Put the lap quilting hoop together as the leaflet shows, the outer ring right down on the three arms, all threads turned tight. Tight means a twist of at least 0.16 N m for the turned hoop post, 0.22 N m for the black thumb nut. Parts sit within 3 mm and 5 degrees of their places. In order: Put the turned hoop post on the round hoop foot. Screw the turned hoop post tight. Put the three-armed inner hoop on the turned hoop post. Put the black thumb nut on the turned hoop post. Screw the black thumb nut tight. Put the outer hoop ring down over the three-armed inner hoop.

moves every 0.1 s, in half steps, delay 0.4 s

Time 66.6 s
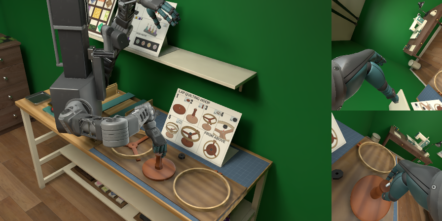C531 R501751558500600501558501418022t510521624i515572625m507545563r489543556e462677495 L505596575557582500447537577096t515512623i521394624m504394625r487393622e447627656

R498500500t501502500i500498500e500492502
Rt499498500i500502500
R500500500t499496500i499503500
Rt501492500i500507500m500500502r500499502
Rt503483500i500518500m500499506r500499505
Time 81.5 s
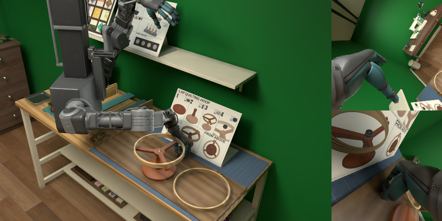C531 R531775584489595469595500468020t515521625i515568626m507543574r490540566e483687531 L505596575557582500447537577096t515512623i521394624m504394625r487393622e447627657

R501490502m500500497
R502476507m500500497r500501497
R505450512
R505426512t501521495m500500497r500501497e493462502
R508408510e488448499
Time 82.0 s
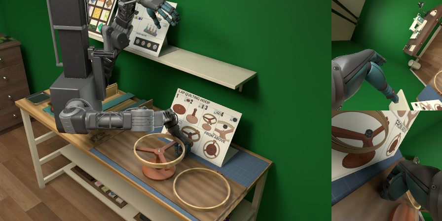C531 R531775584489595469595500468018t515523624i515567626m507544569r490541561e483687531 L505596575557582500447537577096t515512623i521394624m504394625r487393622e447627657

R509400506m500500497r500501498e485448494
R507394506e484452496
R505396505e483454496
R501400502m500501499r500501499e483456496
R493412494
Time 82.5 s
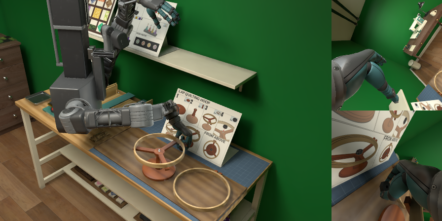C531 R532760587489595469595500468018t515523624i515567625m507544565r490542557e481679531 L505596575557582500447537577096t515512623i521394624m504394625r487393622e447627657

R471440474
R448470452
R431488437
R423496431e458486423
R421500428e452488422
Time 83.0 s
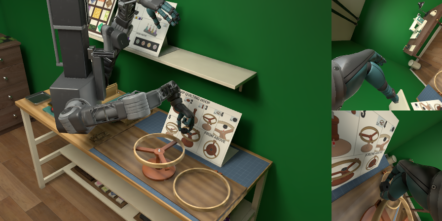C531 R533734587490595469595500468018t515523624i515567625m507544563r490543555e477667529 L505596575557582500447537577096t515512623i521394624m504394625r487393622e447627657

R421502428
R427506432
R435512440
R455528460
R475542477
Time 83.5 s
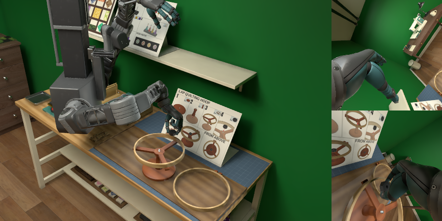C531 R515729572490595470595500468018t515523624i515567625m507545563r490543555e467663510 L505596575557582500447537577096t515512623i521394624m504394625r487393622e448627657

R490542491
R497532497e505506503
R500516500
hold
hold
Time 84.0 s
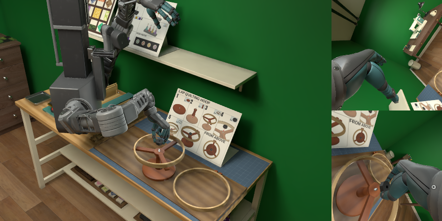C531 R501735559490595469595500468018t515523624i515567625m507545563r490543555e458667496 L505596575557582500447537577096t515512623i521394624m504394625r487393622e448627657

R504504501
R508510502
R506510501
R502508500
R500508498
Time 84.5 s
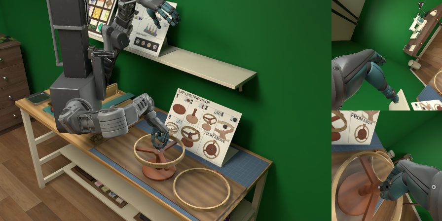C531 R501739558489595469595500468018t515523624i515567625m507545563r490543555e459668496 L505596575557582500447537577096t515512623i521394624m504394625r487393622e447627657

R500510500
R500510500
R500508500
hold
hold
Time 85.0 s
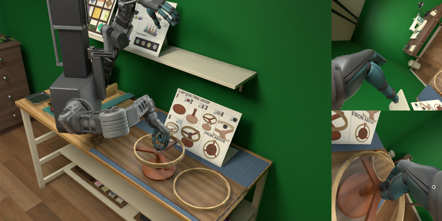C531 R502741558489595469595500468018t515522624i515567625m507545563r490543555e460669497 L505596575557582500447537577096t515512623i521394624m504394625r487393622e447627657

R500502500507506498500
R500502498514510493500
R501502496518514492500
R501502496518520492500t504522495
R501502496512552495500e516500517
R501502496505588497500t506522494i503480494e542488552
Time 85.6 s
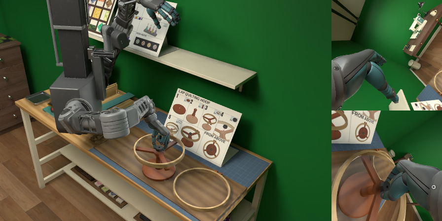C531 R502743558489595471594500466018t514522624i515567625m507545563r490543555e460669496 L505596575557582500447537577096t515512623i521394624m504394625r487393622e447627657

R503502497500606500500e544460577
R501500496500610500500e532450576
R500500494500612500500e523458566
R498500493500612500500e516470551
R497500495500610500500e510482535
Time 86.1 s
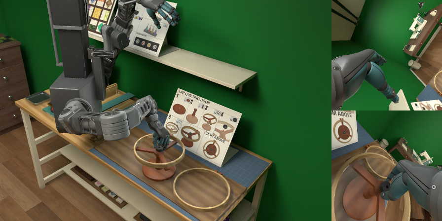C531 R502743558487598487574500433018t513522624i515566625m507545563r490543555e462670498 L505596575557582500447537577096t515512623i521394624m504394625r487393622e447627657

R497500497500608500500
R495502497500596500500e497476522
R494502499500580502500e482424563
R496500499500568500500e474408586
R499500498500544498500e481444559
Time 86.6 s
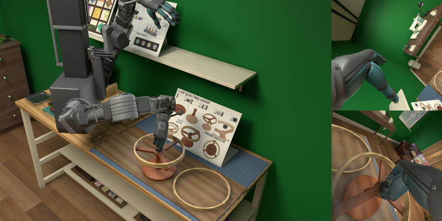C531 R501742557481598504485501401018t515523624i515567626m507545563r490543555e467661513 L505596575557582500447537577096t515512623i521394624m504394625r487393622e447627657

R500500498
hold
hold
R501500502500498500500t501511498i502489497
R503500505500496500500t500499500i500499500
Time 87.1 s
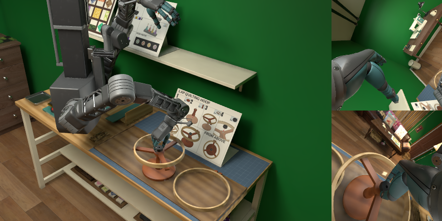C531 R501743557488598514426500433018t516523624i515567626m507545563r490543555e463647526 L505596575557582500447537577096t515512623i521394624m504394625r487393622e448627657

R503500505500494500500t500498500i500502500
R503500505498490500500t500495500i500503500e503508495
R503500505498476500500t500491500i501509499m500499503r500499503
R501500502500460498500t500495500i501508499m500499506r500499505e501502496
R500500502499430498500t500498500r500499505
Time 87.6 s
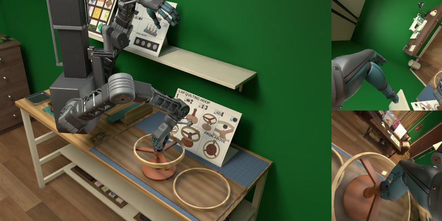C531 R501742557487598514426500432020t516522624i514569626m507545563r490543555e463647526 L505596575557582500447537577096t515512623i521394624m504394625r487393622e447627657

R500500502499404498500t499501500i500501500m499500506r500499505
R499500504499392498500i500499500m499500506r500499505e482486489
R497500503499390498500r500499504e485506455
R498500501499390496500t500501500i500499500m500500503r500499503e483518430
R500500502501390496500e477528414
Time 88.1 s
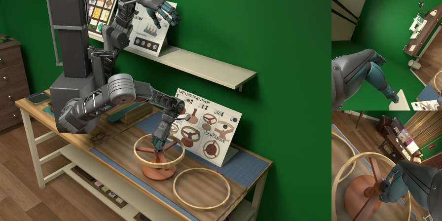C531 R501743558484598507459500409031t516516624i515579625m507544568r490542560e464648526 L505596575557582500447537577096t515512623i521394624m504394625r487393622e447627657

R498500501503388497500e468540399
R498500501503388497500e456548390
R498500501503390497500e444568380
R498502500504390499500e429592375
R499502498504394499500
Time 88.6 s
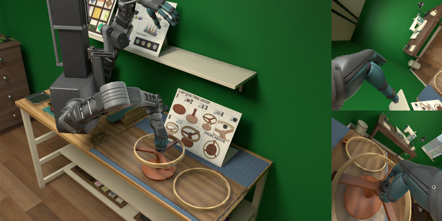C531 R501743558487599492556501417029t515517624i515577625m506543574r490540566e459649514 L505596575557582500447537577096t515512623i521394624m504394625r487393622e447627657

R499500496504398499500
R499502498504406501500
R499502498504414501500e429550453
R500502498503420503500
R502500499503422503500
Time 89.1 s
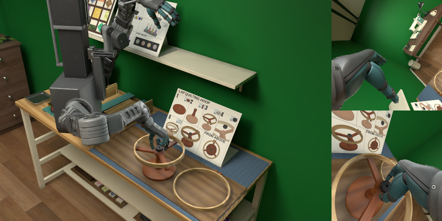C531 R501742558500599489600500502029t515517624i515577625m506543574r490540566e443668484 L505596575557582500447537577096t515512623i521394624m504394625r487393622e447627657

R502500499503424503500e487544486
R500500498503426503500e499546489
R499502498501424504500
R500500498501420502500
R502500500501416502500
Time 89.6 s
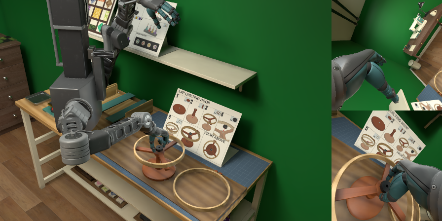C531 R501742558506600494571500570029t515517624i515577625m506543574r490540566e428680473 L505596575557582500447537577096t515512623i521394624m504394625r487393622e447627657

R502500500501406504500
R500500500499396504500e577494536
R502500500499390504500
R502500500497388505500e592488559
R501500502497388505500
